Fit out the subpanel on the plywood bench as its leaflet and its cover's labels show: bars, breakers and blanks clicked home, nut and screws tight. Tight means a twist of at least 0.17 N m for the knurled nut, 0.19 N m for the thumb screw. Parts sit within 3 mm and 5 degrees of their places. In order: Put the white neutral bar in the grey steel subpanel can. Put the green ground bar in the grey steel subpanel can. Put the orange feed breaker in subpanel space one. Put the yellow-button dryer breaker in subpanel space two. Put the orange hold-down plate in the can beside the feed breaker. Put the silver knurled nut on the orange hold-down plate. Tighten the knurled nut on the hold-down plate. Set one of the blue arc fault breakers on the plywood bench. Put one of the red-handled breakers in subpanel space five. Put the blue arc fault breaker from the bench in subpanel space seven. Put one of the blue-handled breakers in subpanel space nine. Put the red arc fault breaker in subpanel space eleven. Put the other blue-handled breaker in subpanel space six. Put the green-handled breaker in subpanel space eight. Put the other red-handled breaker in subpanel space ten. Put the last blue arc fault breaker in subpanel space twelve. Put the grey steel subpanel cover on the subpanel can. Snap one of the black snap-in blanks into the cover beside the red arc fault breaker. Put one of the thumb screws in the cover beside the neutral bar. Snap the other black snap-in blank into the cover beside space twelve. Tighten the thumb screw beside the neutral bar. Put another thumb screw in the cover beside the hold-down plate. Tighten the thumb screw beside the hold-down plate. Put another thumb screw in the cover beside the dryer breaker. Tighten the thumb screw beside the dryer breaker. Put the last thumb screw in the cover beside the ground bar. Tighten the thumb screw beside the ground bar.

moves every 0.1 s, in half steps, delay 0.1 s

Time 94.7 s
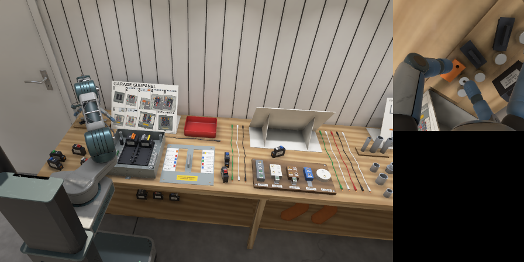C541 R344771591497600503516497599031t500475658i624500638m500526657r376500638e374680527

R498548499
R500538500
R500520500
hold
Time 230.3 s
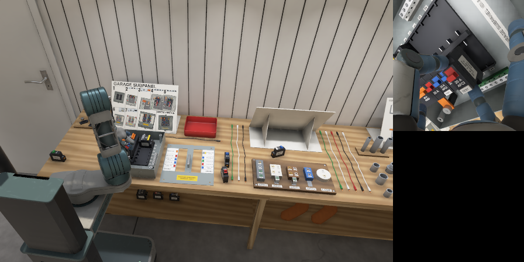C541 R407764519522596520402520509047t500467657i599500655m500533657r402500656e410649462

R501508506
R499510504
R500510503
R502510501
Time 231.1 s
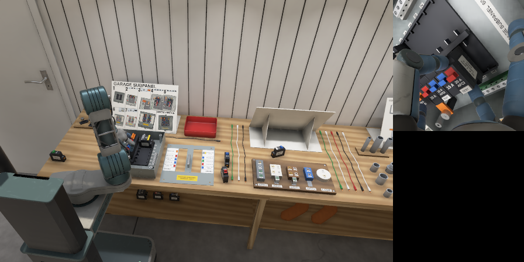C541 R407768520522596520402520509047t500467657i599500655m500533657r402500656e409650466

R501510498
R500512500
R500512500
R500516500
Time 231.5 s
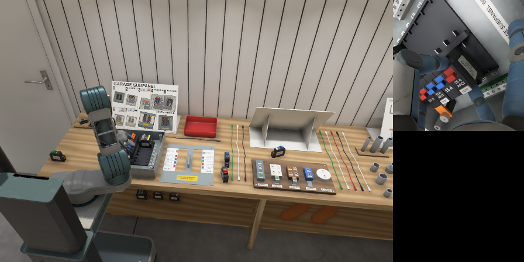C541 R407770520522595521403520510047t500466657i599500655m500533657r402500656e408651467

R501518498
R501522498
R501526498
R502500501499500502500
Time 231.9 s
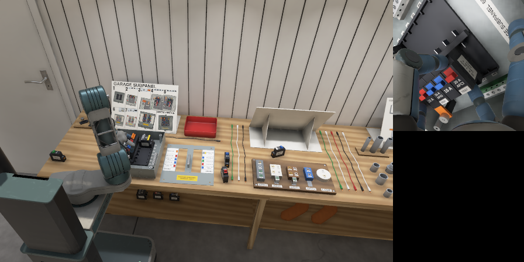C541 R407770520523595521403521510047t500465657i599500655m500532656r402500656e407651468

hold
hold
hold
hold
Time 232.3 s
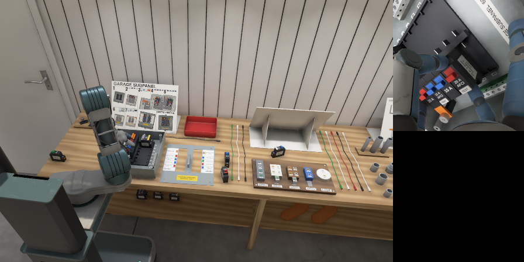C541 R407770520522595520403521510047t500466657i599500655m500532657r402500656e407651467

hold
R501498498
R501494498m500474489
R501490498
R500488500
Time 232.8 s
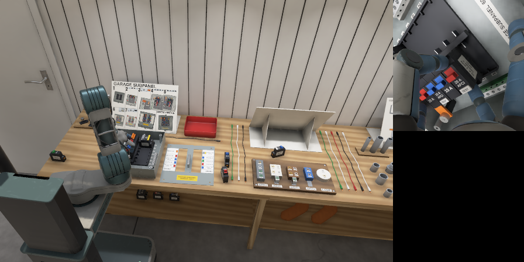C541 R407770520522595520403520510047t500467657i599500655m500534657r402500656e408650467

R500490500500500500500t500517493m500472487
hold
hold
R499496502t500508497m500484494
R500500500t500500501m500501500
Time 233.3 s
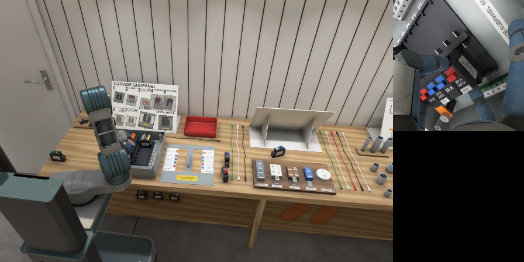C541 R407769520522595520403520510047t500468657i599500655m500534658r402500656e408650467

Rt500498500m500502500
R500492500t500499500m500501500
R503460500t500497500m500502500
R512430504t500495500i502500499m500504500r498500499
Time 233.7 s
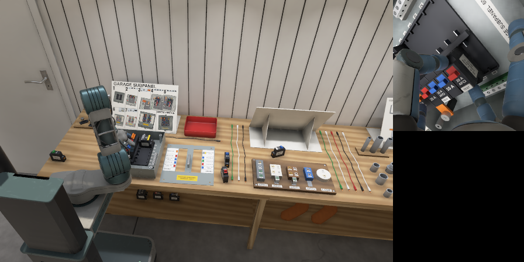C541 R408766521522595520403520510051t500466657i599500655m500537658r402500656e410649464

R543444516t500494500i513500492r486500492
R576476530t500496500i515500491r485500491
R594494539i514500491r485500491
R598498537i512500491r487500490
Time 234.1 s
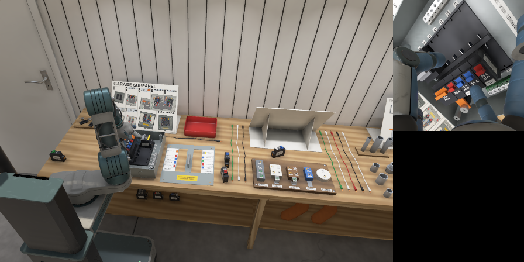C541 R421758526522596520402520509061t500460658i613500647m500540658r388500648e415648461

R600500531500504500500i509500493r489500491
R600500526502510501500i508500493r492500493
R602500510506522502500r495500496
R604500491509532505500
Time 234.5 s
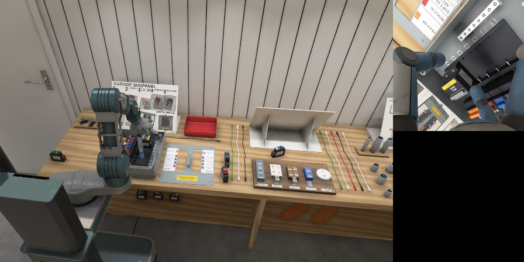C541 R443758531522596519403519517061t500460658i622500640m500540658r377500639e422650464

R605500484509538507500r499500499
R605500484511538509500i501500499e540510486
R605500484509538507500e542514490
R606498482509538507500e542514492
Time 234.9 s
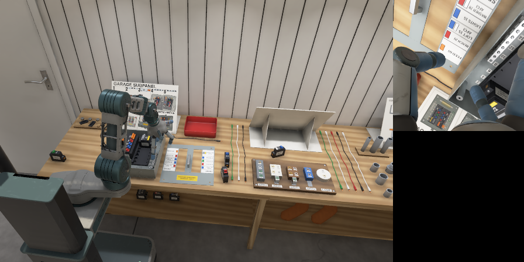C541 R465758528521596519411511545061t500460658i624500638m500540658r376500638e430652462

R604498485511538506500e542514498
R604500485509538507500e544514499
R605500484509540507500e547520502
R605500484509538507500
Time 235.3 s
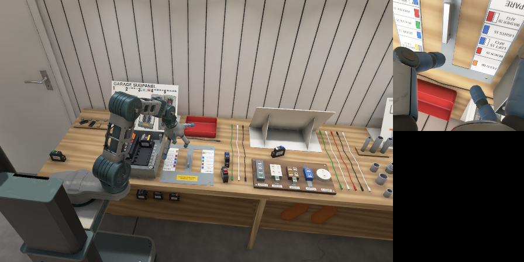C541 R488758524521596520427502569061t500460658i624500638m500540658r376500638e440655463

R603500483509538507500
R605500484508538506500
R605500484508538506500
R605500484509538507500
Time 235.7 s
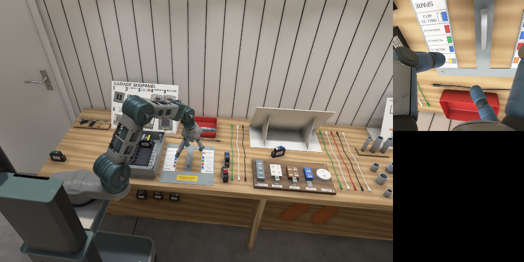C541 R511758521521596519450494586061t500460658i624500638m500540658r376500638e451661464

R605500484511538506500
R605500484509538505500
R604500485508538506500
R601502486509538507500
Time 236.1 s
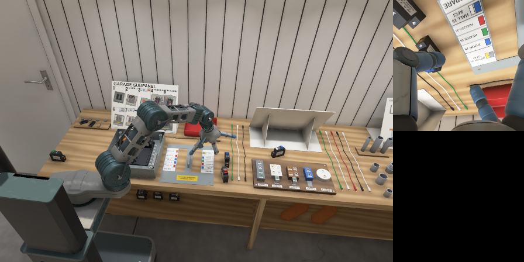C541 R533758517521596519477486596061t500460658i624500638m500540658r376500638e464670466

R584514488509530505500
R560522489506522502500
R531516496503512500500
R510506500
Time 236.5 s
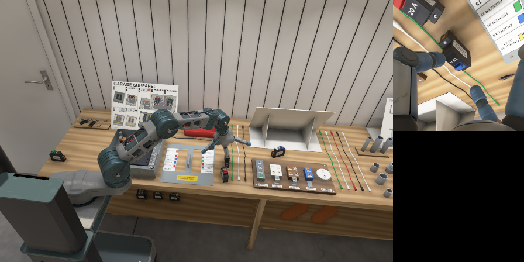C541 R547762515521596519495481598061t500460658i624500638m500540658r376500638e472680468

hold
hold
R503516500500508500500
R504534498500516500500e503516502
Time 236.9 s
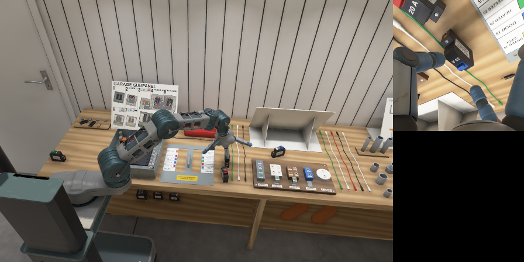C541 R547763515522596519497481598061t500460658i624500638m500540658r376500638e472681468

R501540498500514500500
R501534498501506498500
R499532502
R499528502
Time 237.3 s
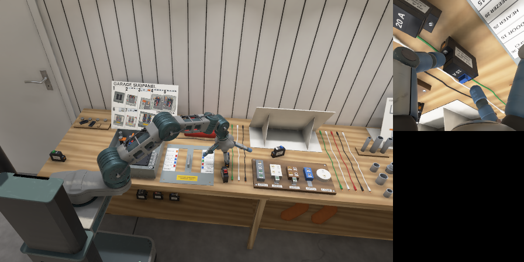C541 R547771515523596518503481598061t500460658i624500638m500540658r376500638e473684469

R500518500
hold
hold
Rt500506500m500499499
Rt500502500m500496499
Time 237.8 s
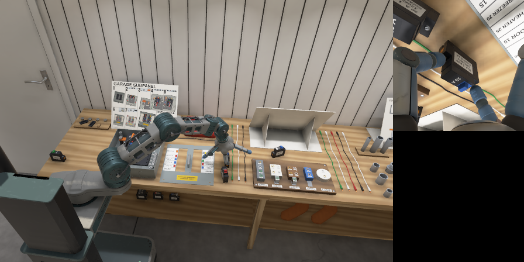C541 R547773515524595518503481598061t500461658i624500638m500540658r376500638e474685469

Rt500505498i499500501m500490497r502500501
Ri497500503r503500503
Rt500505499i496500504m500491498r505500504
Rt500504499i496500504m500492498r507500505
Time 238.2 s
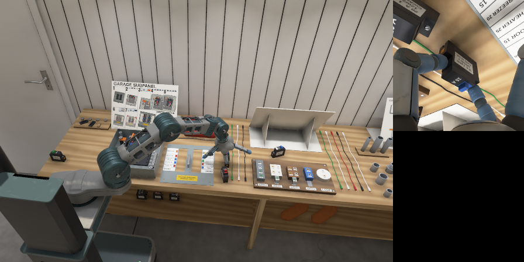C541 R547773515524595518503481598049t500465656i622500640m500534656r378500640e474685469

Rt500505499i496500503m500491498r506500505
Rt500506498i497500503m500489497r506500505
R498500499t500507498i497500502m500488496r505500504
R498496499t500508498i495500504m500486496r505500504
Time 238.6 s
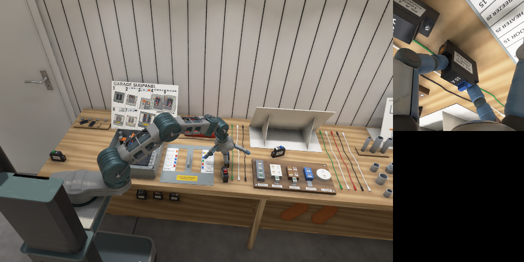C541 R547773515524595518503480598048t500466656i618500644m500533657r385500646e474685469

R500488500t500509498m500485495
R502474501t500510497i495500504m500483494r503500502
R499464502t500511497i497500502m500481493r501500500
R500450500t500512496i499500501m500480492
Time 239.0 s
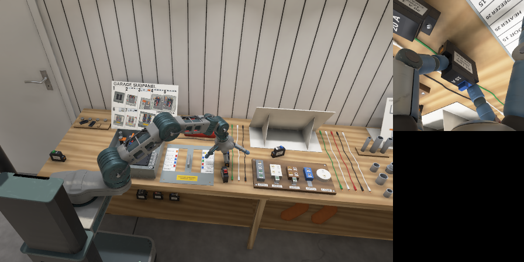C541 R547769515523595518503481598048t500467657i613500648m500534657r390500649e473683469

R500442500m500478491r503500502
R500460500t500513495i498500501m500476490r506500504
R500486500i499500501m500475489r507500504
Rt500514495i498500501m500474489r504500502
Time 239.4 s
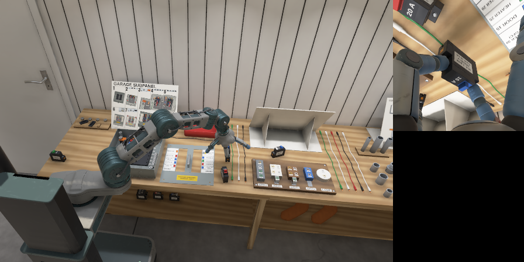C541 R547760515524595518503481598047t500467656i611500649m500534657r393500651e472679468

Rt500515495i496500502m500473488r503500502
R497492500i497500502r505500502
R492462501500498500500i495500503m500472487
R478434503499492502500i494500503r503500501
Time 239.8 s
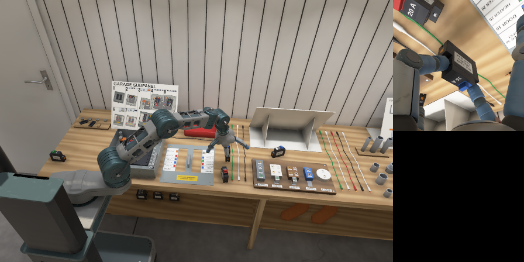C541 R547759515523596518503481598047t500468656i608500651m500534657r399500654e471678468

R444444506496478502500i496500502r502500501
R414476511492464504500i496500502r502500501
R398494513491458505500i496500502e457460484
R393498512493456505500
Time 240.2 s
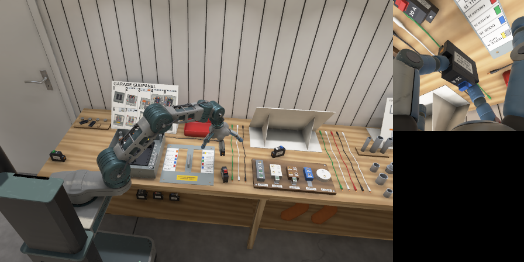C541 R534750517519597519484484598047t500468657i602500654m500534657r402500655e463668465

R392500511495456506500
R390500512495454506500i497500501
R391500515496454505500
R392500514498456506500
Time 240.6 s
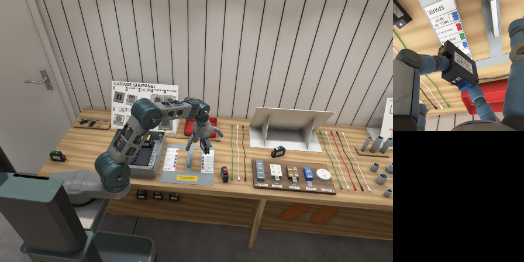C541 R510750519510598519454487588047t500468657i598500655m500534657r402500656e453660461

R392498514498456506500
R392500514498454506500
R392500514501454506500
R392500514502456507500
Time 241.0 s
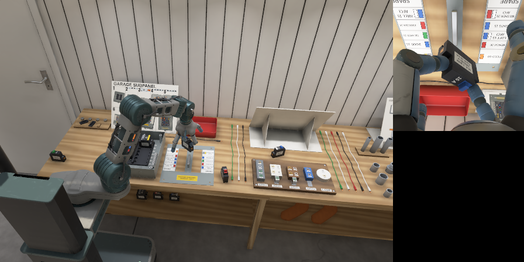C541 R487750522500598520428486568047t500468657i597500656m500534657r402500656e444655459

R392498514503456505500
R392498514503456505500e472492488
R393500512505456504500
R393500512505456504500
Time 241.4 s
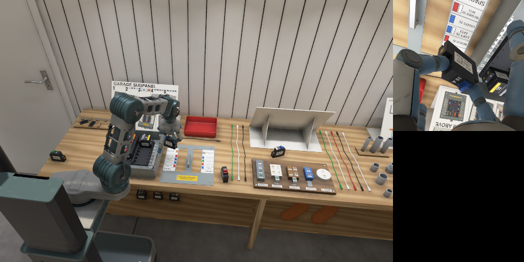C541 R463750525490597521410483541047t500468657i597500656m500534657r402500656e437653457

R394500518506456505500
R396500522506458505500
R407500530505472504500
R421506542503488502500
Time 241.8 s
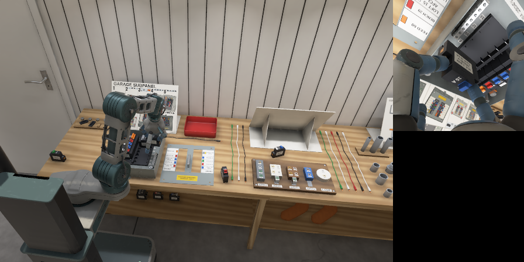C541 R441750529482596521403479511047t500468657i597500656m500534657r402500656e432651459

R446526536
R470544525
R488556511
R498558503
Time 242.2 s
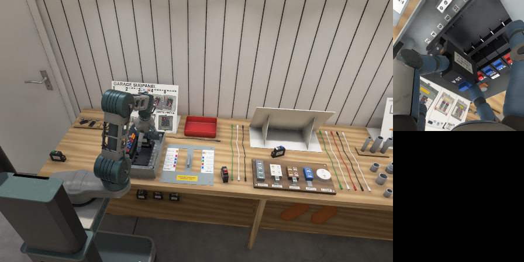C541 R431757536480596521403478508047t500468657i597500656m500534657r402500656e431653467

R501538498
hold
hold
R500498500
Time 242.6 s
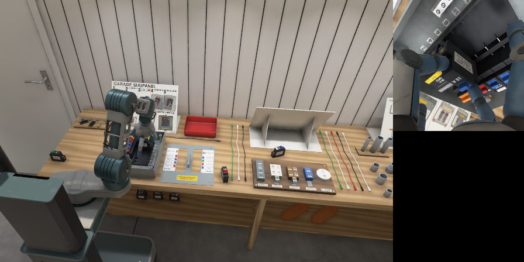C541 R431764536480596521403478508047t500468657i597500656m500534657r402500656e432655469

R499500502
R499502504
R501506506501500498500
R501508506
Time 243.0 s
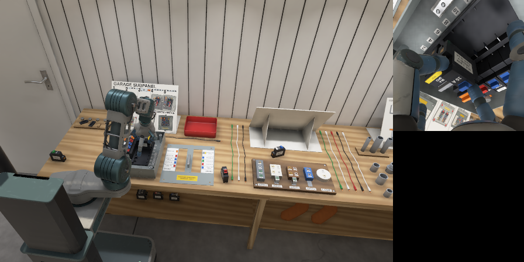C541 R431764537481596521403478508047t500468657i597500656m500534657r402500656e432655470

R499508504
R500510503
R502510501
R500510500
